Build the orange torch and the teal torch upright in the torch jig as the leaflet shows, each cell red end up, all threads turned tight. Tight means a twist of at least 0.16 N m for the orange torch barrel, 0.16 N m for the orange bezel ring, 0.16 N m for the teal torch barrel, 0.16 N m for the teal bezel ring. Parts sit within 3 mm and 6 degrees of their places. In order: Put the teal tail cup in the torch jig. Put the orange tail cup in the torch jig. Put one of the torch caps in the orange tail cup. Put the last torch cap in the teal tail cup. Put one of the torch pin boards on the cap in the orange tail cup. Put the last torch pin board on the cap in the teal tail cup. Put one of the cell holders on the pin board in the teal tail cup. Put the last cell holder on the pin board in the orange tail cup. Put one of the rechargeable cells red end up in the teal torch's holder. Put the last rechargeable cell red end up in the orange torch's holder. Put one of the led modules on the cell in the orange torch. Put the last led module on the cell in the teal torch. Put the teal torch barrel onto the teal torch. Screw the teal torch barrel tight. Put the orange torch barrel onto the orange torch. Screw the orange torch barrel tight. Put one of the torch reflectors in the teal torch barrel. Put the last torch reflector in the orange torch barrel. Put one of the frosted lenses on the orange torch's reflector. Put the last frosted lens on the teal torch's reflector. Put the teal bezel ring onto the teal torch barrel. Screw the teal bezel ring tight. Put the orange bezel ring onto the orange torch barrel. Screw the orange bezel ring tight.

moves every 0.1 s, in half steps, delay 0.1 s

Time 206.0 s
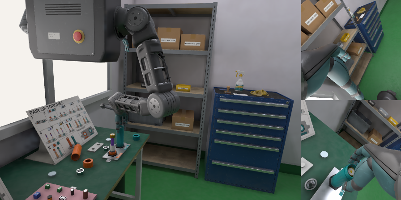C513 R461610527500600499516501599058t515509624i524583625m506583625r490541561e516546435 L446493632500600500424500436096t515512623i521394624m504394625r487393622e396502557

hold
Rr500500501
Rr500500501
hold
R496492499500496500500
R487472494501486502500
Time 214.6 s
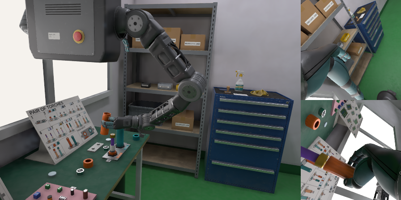C513 R449590501408504539461492408036t515520624i524571625m507572625r490543556e548529456 L446493632500600500424500436096t515512623i521394624m504394625r487393622e396502557

R536482512507442483500
R526498510504454485500
R517510505503468490500
R506508502501484496500
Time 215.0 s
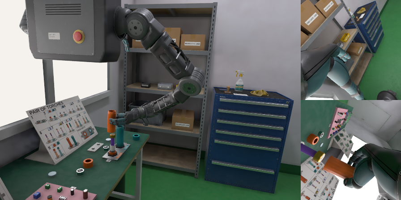C513 R456588501401513503496499400036t515520624i524571625m507572625r490543556e547527469 L446493632500600500424500435096t515512623i521394624m504394625r487393622e396502557

R501502502
hold
hold
R498502499
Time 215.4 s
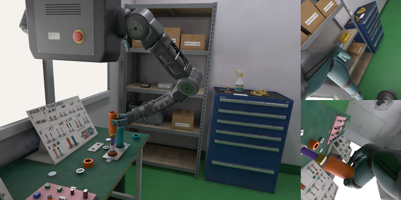C513 R457589501401514499501499400036t515520624i524571625m507572625r490543556e547528470 L446493632500600500424500436096t515512623i521394624m504394625r487393622e396502557

R498506499498500499500
R498508499496500499500
R498510501
R499510502
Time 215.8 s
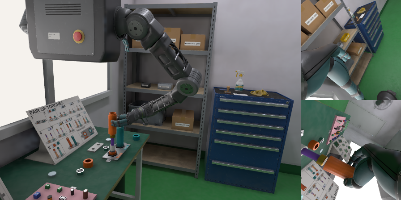C513 R457590501401514499501497400036t515520624i524571625m507572625r490543556e546528470 L446493632500600500424500436096t515512623i521394624m504394625r487393622e396502557

R500510500
R500510500
R500510500
R500508500
